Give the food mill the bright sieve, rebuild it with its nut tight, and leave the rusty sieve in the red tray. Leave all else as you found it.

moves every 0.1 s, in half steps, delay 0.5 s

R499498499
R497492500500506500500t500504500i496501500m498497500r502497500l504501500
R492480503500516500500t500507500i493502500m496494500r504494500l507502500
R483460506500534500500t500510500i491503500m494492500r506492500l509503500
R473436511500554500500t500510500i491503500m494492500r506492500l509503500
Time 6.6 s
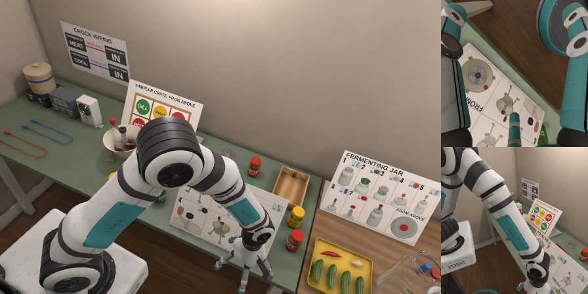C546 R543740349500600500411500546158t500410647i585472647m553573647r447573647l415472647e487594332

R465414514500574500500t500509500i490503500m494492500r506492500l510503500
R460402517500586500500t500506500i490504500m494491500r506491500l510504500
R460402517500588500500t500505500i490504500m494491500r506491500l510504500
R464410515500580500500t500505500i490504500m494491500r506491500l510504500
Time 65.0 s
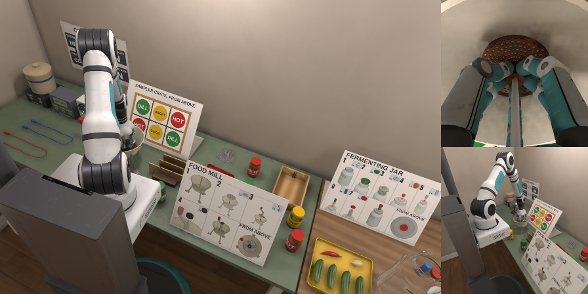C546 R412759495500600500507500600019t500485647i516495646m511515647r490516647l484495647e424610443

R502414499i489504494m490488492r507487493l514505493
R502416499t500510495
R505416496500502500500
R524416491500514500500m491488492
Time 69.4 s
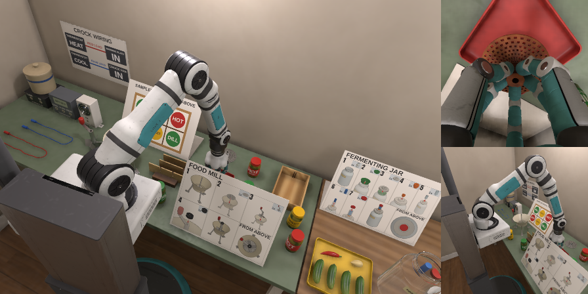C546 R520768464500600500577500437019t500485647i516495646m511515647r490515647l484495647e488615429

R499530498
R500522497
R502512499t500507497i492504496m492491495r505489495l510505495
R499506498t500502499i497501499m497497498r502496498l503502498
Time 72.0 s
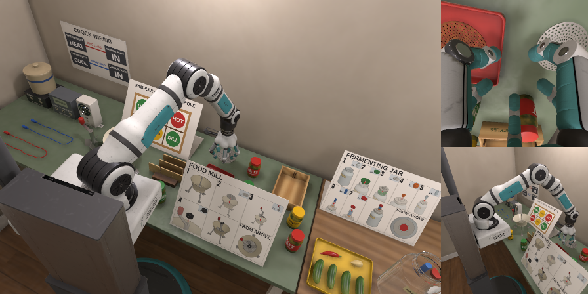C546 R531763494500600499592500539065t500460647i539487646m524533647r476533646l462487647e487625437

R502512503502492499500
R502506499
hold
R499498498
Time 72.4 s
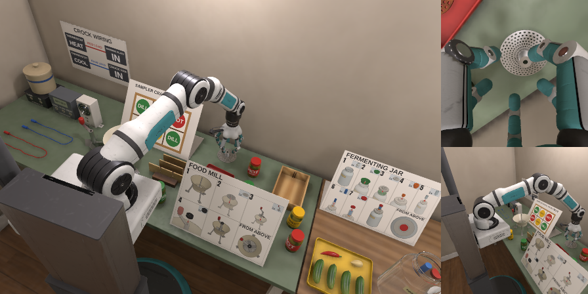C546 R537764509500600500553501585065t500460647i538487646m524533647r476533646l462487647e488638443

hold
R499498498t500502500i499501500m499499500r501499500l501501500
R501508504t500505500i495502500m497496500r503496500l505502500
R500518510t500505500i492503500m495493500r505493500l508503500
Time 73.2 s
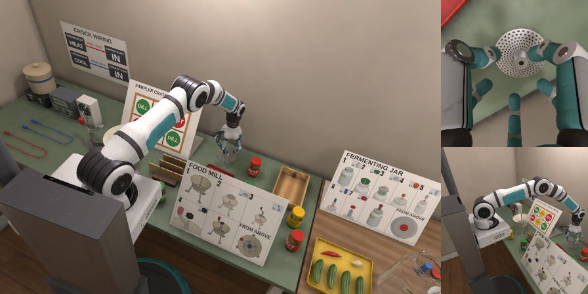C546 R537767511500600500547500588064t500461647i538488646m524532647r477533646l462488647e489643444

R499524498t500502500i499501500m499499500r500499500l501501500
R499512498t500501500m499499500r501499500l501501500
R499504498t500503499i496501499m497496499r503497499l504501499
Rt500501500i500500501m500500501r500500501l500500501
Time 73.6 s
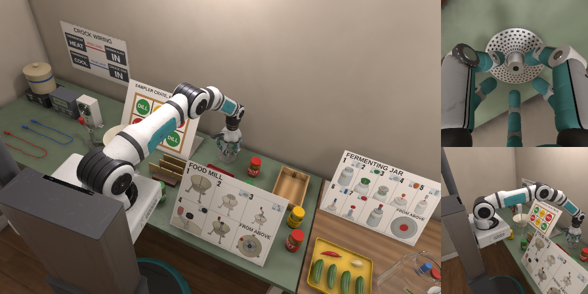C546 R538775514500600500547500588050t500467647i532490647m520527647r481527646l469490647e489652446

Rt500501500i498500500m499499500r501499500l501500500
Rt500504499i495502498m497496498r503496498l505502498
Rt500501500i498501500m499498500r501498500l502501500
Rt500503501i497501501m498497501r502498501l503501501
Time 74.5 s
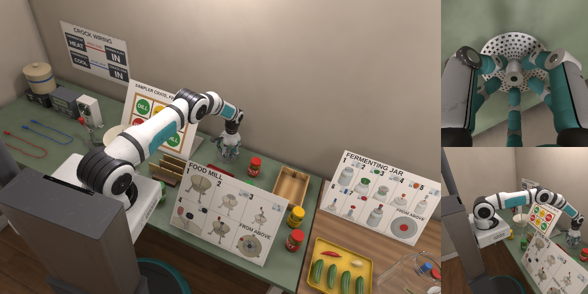C546 R538781514500600500547500588037t500473645i525492645m515521645r485521645l475492645e490658446

Rt500505500i494502500m496495500r503496500l505502500
Rt500505500i494502499m496495499r503496500l506502499
Rt500500499i499500499m496495499r503496500l501500499
Rt500499499m499499499r502498500l501500499
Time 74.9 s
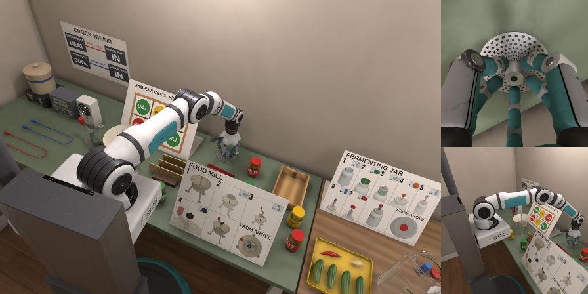C546 R538781514500600500547500588032t500476647i523493647m514519647r486520647l477493647e490658446

Rt500505498i493502497m496494497r503496498l507502497
Rt500509496i488504494m494492494r505493495l512504494
Rt500511495i485505492m492489492r507491493l515505492
Rm492488492r507490493
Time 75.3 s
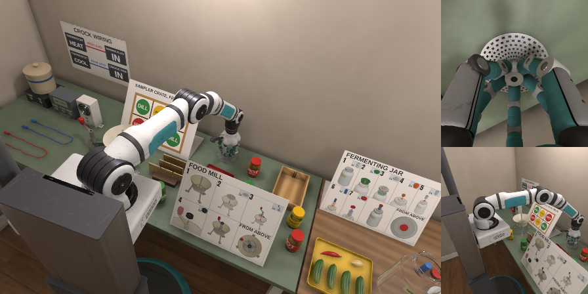C546 R538780514500600500547500588021t500481647i518495648m510514648r489515647l482494648e490658446

Ri486503493
Rm493489493
Rr506491494
R500494497
R500484497
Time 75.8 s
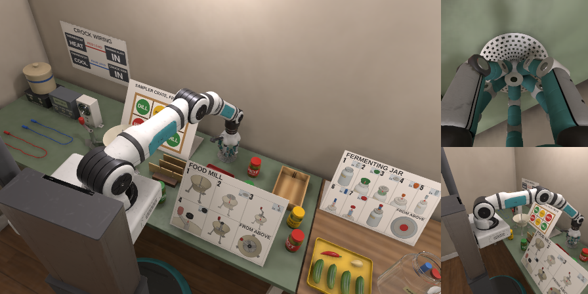C546 R538781514500600500547500588018t500482646i517495647m509513647r490514647l483494647e490658446

R499470498
R499444498
R499418498
R499392498
R499380498
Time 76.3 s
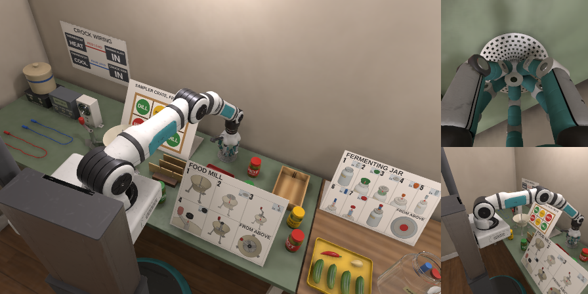C546 R538780514500600500547500588018t500482646i517495647m509513647r490514646l483494647e490658446

R500374497
R500374497i486502493r505490494
R499374498
R496374498498498501500
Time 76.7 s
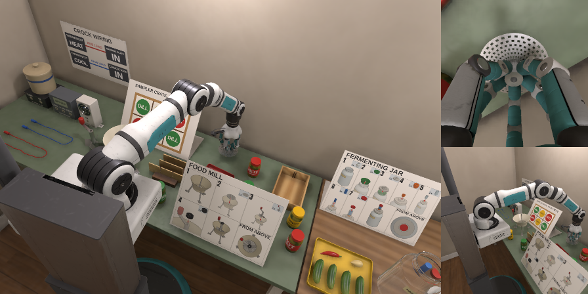C546 R538767514500600500547500588018t500482646i517495647m509513647r490514646l483494647e489648445

R485376497498496501500
R468382492500492500500
R439400487500486500500
R414420484500480500500
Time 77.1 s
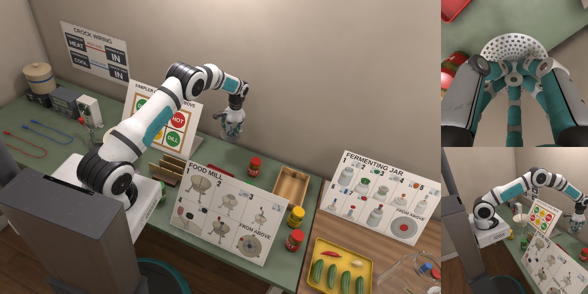C546 R538740514500600500547499588018t500482646i516495647m509513647r490513646l483494647e486630441

R395450481498474501500
R384474480498472501500
R377490478498472501500
R377496478500470500500
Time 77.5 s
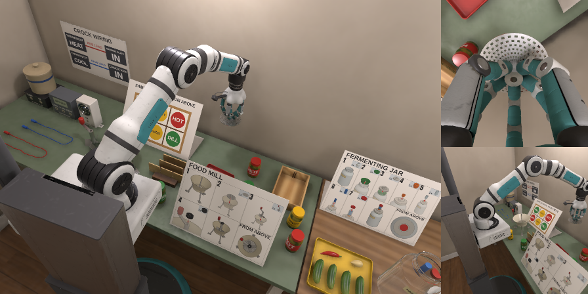C546 R533714513500600501543499590018t500482646i516495647m509513647r490513646l483494647e480615435

R379498476500470500500
R379498476498470501500
R379498476500470503500
R380498478500470503500
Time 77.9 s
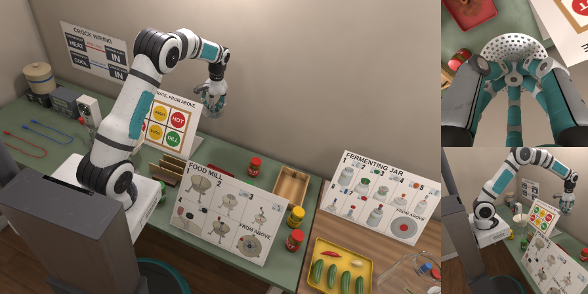C546 R509705510500600500525500597018t500482646i516495647m509513647r490513646l483494647e468601428

R382498477498472501500
R380498478500472500500
R379496476501470502500
R380496475500470503500
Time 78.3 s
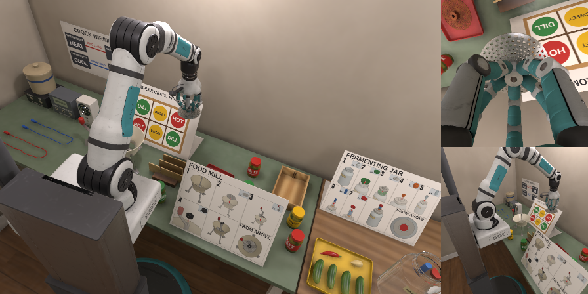C546 R482705506501600500503500600018t500482646i516495647m509513647r490513646l483494647e455592423

R382498477498472501500
R382502477498472501500
R384516477500472503500
R391534479501472502500i486502493m494489494r505489494
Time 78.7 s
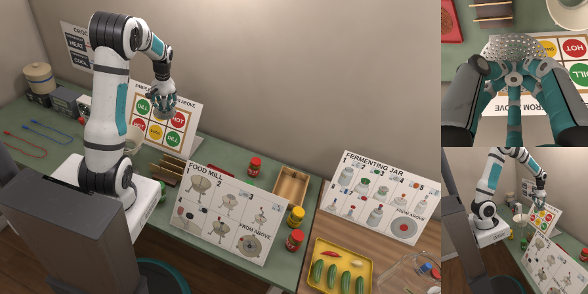C546 R456705502501600500481500598018t500482646i516495647m509513647r490513646l483494647e445587418

R415560483501478502500
R443576486500486503500
R471570492500492503500
R489554496
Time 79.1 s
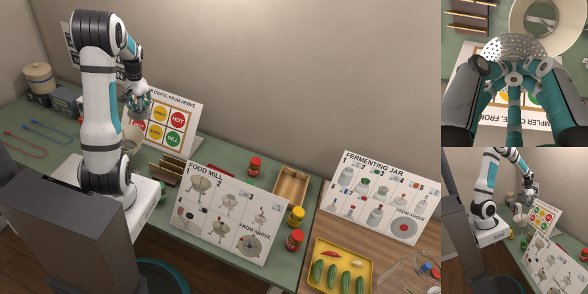C546 R429706498501600500460500592018t500482646i516495647m509513647r490513646l483494647e436585414

R499532496
R502516496
hold
hold
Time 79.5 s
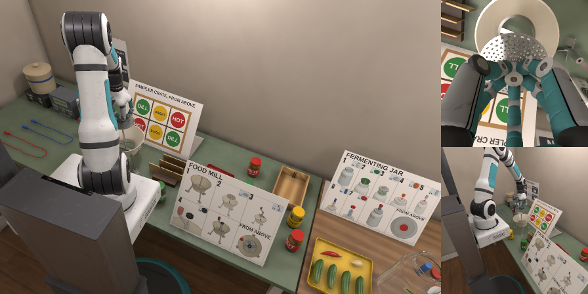C546 R413720495500600500447500585018t500482646i516495647m510513647r490513646l483494647e429588419

hold
hold
hold
R503498498
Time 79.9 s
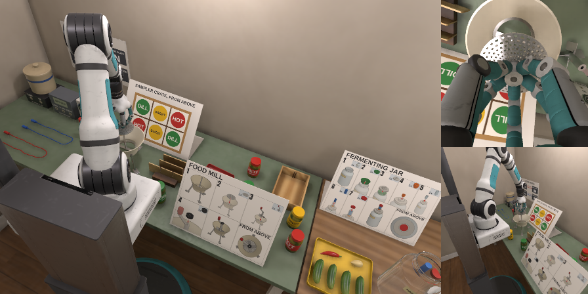C546 R412726495500600500447500585018t500482646i516495647m510513647r490513646l483494647e428592424

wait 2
R502496496
hold
R500498497
R500506497
R502514499
R502516499
R502516499
R500514497r504489494l514503493
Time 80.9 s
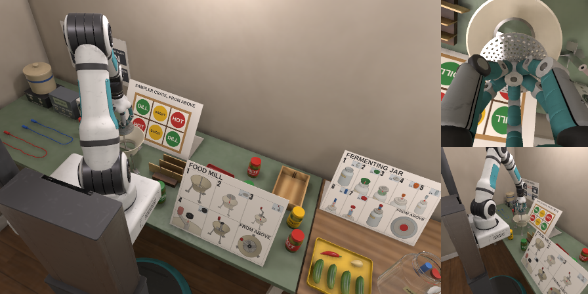C546 R412726495500600500447500585018t500482646i516495647m510513647r490513646l483494647e428592424

R500510497
hold
hold
hold
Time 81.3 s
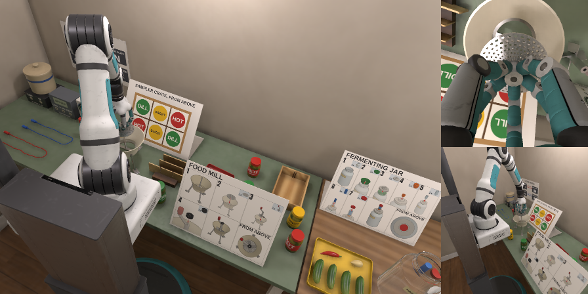C546 R412730495500600500447500585018t500482646i516495647m510513647r490513646l483494647e427593426

R502510496
R502524496
R502536499
R502546499
R502556496i486501493m494490494r505490494l514505493
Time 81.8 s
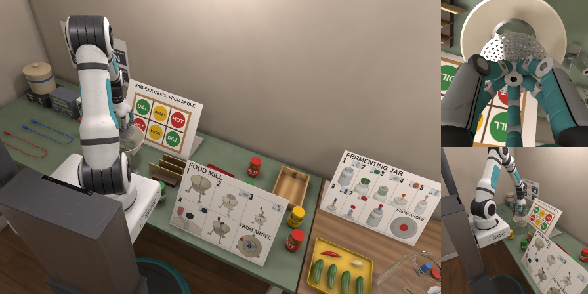C546 R412732495500600500447500585018t500482646i516495647m510513647r489513646l483494647e427594427

R502562496
R500562497
R500558497
R502544496
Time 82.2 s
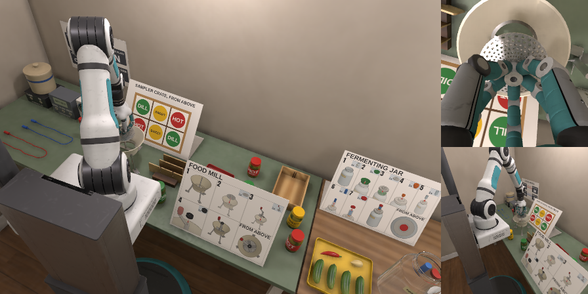C546 R412737495500600500447500585018t500482646i516495647m509513647r489513646l483494647e426596430

R502528496
R502516496
R500512497t500507497i489501495m496492495r504492495l511504494
Rt500502499i496500498m499497498r501497498l504501498
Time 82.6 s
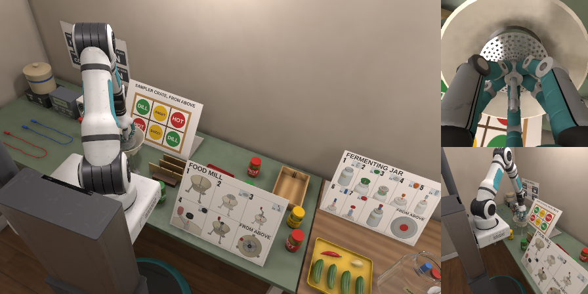C546 R412750495500600500447500585018t500482646i516494647m509513647r489513646l483494647e425604438

Rt500499500i501500500m500501500r500501500l499500500
hold
Rt500499500i501500500m500501500r499500500
Ri501499500m501500500r499500500l500500499
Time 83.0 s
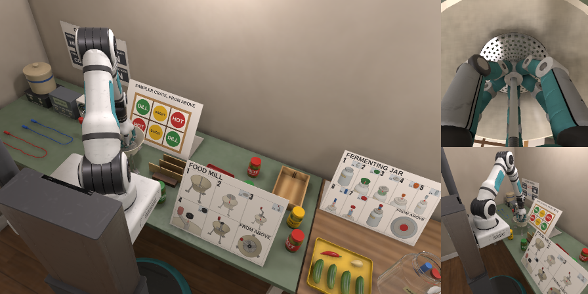C546 R412758495500600500447500585018t500482646i516494647m509513647r489513646l483494647e424609442

Rt500497500i503499500m502502500r498502500l498499500
Rt500494499i507498499m505506499r496506499l493497499
Rt500491500i509497500m506509500r495508500l490497499
R503488498t500494500i507498500l493498499
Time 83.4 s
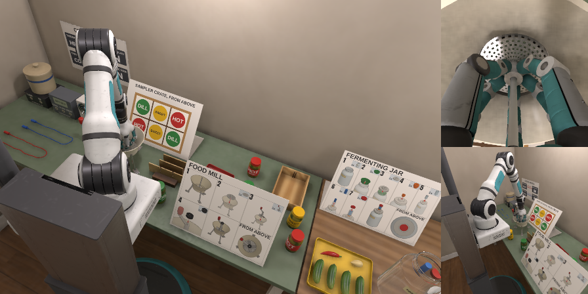C546 R412759495500600500447500585021t500480647i518494647m510514647r489515647l481494648e424609442

R503476498
R502452499
R500428497
R500412497
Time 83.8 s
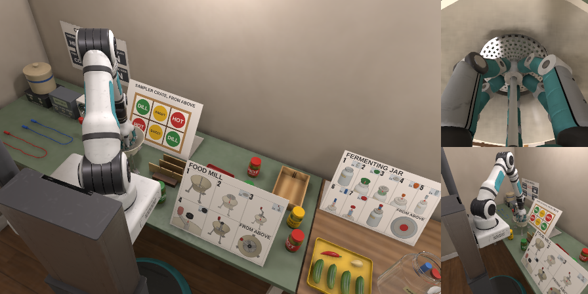C546 R412759495500600500447500585027t500477647i520493647m512516647r487516646l479493647e424609442

R500406497t500499500i501500500r500501500
R497400500499498498500t500496500i504499500m503503500r498504500l497499501
R490400503t500492500i507498499m505506499r496506500l493498500
R460420517500494500500t500492500i508497499m505507499r495507500l492498500
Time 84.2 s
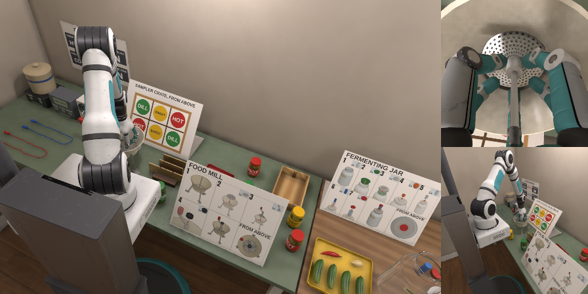C546 R412754495500600500447500585041t500471647i527491647m517524647r483523647l472491646e424606440

R425446531500490500500i506498500l494498500
R400474541498488501500
R390492544498486501500
R390502544500484500500
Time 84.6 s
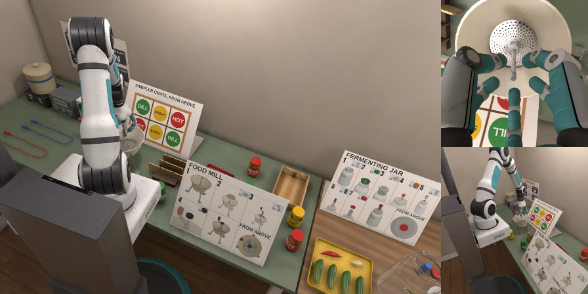C546 R412734495500600500446500584043t500470647i528491647m517524647r483524647l472491646e426595428

R393510542500484500500
R403534539501488502500
R415562534501490502500
R442582523501492502500
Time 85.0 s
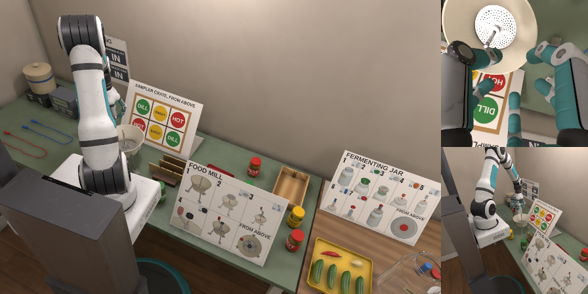C546 R397721502500600500441500581059t500462647i536489647m522531646r478530647l464488647e422594426

R469592512501494502500
R490578503
R499556498
R502532496
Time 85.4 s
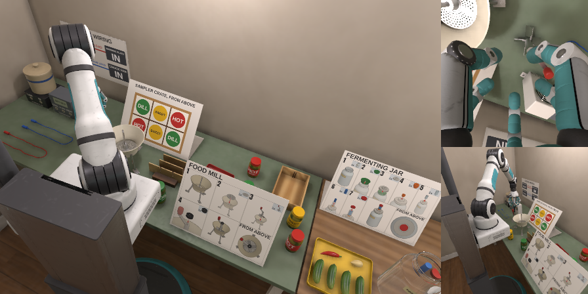C546 R374725512501600499433501574060t500462647i536488647m522531646r478531647l464488647e410606435

R502518496
hold
hold
hold
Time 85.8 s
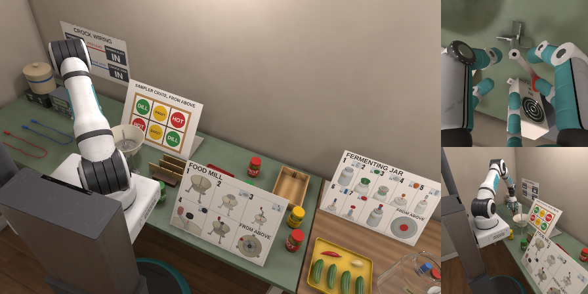C546 R365743516501600499430501571060t500462647i536488647m522531646r478531647l464488647e403620443

hold
R503510500501498502500t500503500i497501500m499498500r502498500l503501500
R504526502500494500500t500502499i498501499m500499500r501498499l502501499
R504548502500494500500t500506498i492502497m496494498r505493497l508503497
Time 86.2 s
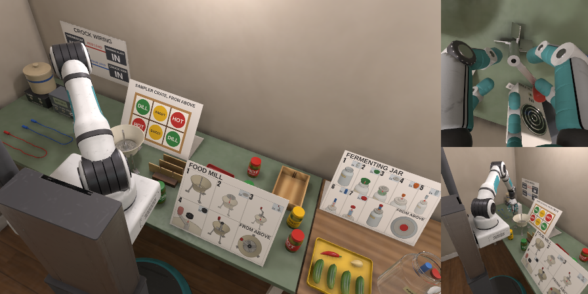C546 R365748516500600500430500571060t500462647i536488647m522531646r478531647l464488647e402623444

R504566502500494500500t500502500i498501500m499499500r501498500l502501500
R503572500t500505501i496501501m498497501r503497501l504501501
R502566499t500507501i495502501m497496501r503496501l505501501
R500554497t500504501i496501501m494492501r502497501l504501501
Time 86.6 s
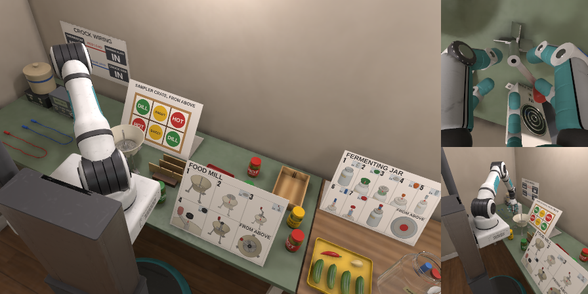C546 R365750516500600500429500570058t500463647i535489647m522530646r478530647l465489647e402623445

R502542496t500505500i495501500m497496500r503496500l504501500
R502526496t500503500i496501500m497496500r503496500l504501500
R502512499t500504498i495502498m498497498r503496498l505502498
Rt500501500i499501500m499499500r501499500l501501500
